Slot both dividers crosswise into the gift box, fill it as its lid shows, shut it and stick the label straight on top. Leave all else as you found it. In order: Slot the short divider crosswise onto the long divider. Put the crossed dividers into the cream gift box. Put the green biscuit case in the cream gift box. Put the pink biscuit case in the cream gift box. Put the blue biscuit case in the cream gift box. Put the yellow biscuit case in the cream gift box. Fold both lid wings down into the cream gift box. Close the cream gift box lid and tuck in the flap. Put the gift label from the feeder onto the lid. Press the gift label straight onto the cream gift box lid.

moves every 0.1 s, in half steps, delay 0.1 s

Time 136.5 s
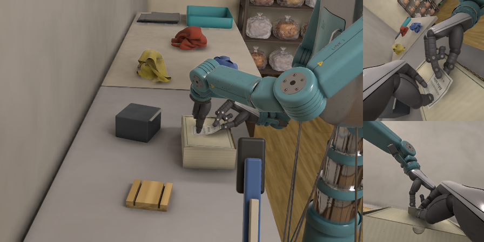C525 R529639554426546451438424522000t515539624i517554626m507544566e610606630 L515640553491600500503500400010t516471624i516438625m506456574e563583477

Rt501490500i499509500m500500502 L502508498t501484496i502512496m500500497
Rt501488500 Lt500506502i499491502m500500502
R500500500t501488500i499507500m500498505 Lt499512504m500500502
Rt500491500 Lt499514504
Rm500499504 Lt499514503i499493502m500500501
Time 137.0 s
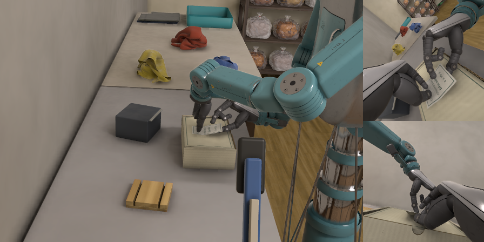C525 R529639554426546451439424522008t515530623i516563625m507543569e610606630 L515640553491600500503501400001t516464623i516440624m507456574e564583476

Rt500493501 Lt499514502i499495501
R502500498t500493501m500500502 L499508494498500500500t498514502i499495501
R502496500m500500502 Lt498514502
R502494500 Lt498512502
Rt500495501m499501501 Li499498501
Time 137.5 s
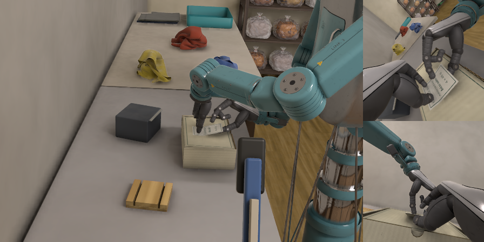C525 R529638554426546451439424522012t515526624i515564626m507542573e610606630 L515640554491600500503500400011t516472624i515434625m507456574e563583477

R502500498t500497501m499501501
Rt501499501 Lt498507501i499500501
Rt501500501
R502500500t500501501 Lt499504500i500501500
R514500502t500501501 Lt499502500
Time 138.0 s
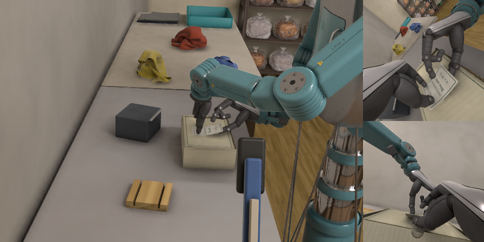C525 R529637554426546451438424522014t516525625i515564626m506543574e610606630 L515640554491600500503500400016t514476625i515434626m507456574e563583477

R527500506t500503500 Lt500501500
R539498507t500504499 Lt500499500i500502499
R541494510500502500500e522496519 Lt500498500
R532486533 Lt500497500
R518476559 Lt500497500
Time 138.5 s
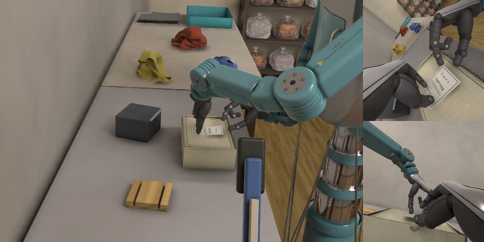C525 R538636556426546452438424522010t516529625i515564626m506543574e615606633 L515640553491600500503500400014t515475625i515435625m507456574e563583477

R507470580 L501510496
R503468581 Lt500497500
R501480553
Lt500496499
R498500502
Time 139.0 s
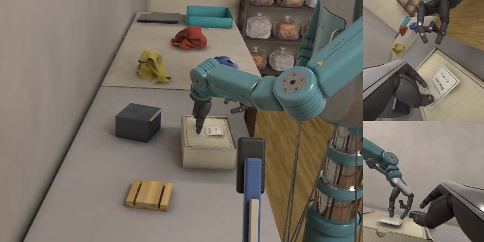C525 R540630572426547452438424522010t516529624i515564626m506543574e619599650 L515640553491600499503500400013t515474625i515436625m507456574e563583476

Lt500495499
R498500500
Lt500495499
hold
R498502500 Lt501496499
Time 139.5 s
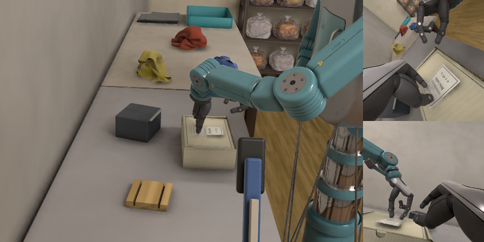C525 R540630572426546452439424522010t516529624i515564626m506543574e619599650 L515640553491600500503500400010t514471624i515436625m507456574e563583476

hold
R498500500
Li500499501
hold
L506500497t501500501i500498501
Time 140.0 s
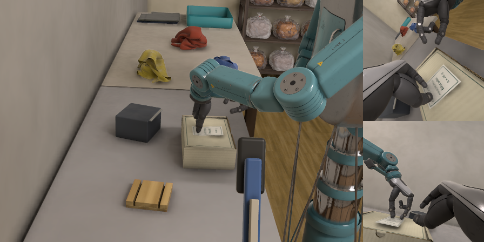C525 R539630572426546452439424522010t516529624i515564626m506543574e619599650 L515640553491600500503501400006t515468624i515437625m507456574e564583476

L513486496t500502501
L524482499
L534490501t500502500
L534508501i500500499
L516520500t500501500
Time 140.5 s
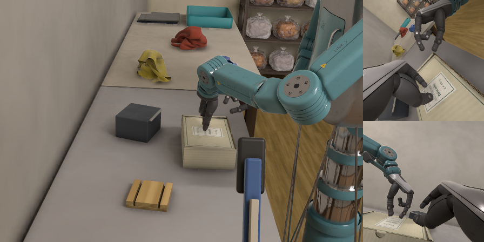C525 R539630572426546452439424522010t516529624i515564626m506543574e619599650 L521638553491600500503500400010t515470624i515435626m507456574e566584473

L504522501
hold
L504500499
L512484500
L524480501
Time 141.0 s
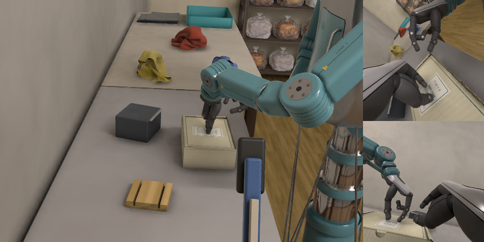C525 R539630572426546452438424522010t516529624i515564626m506543574e619599650 L522640553491600499503500400010t515471624i515435625m507456574e567585473

L538490501
L538510501
L520522501
L504522501
L500512500
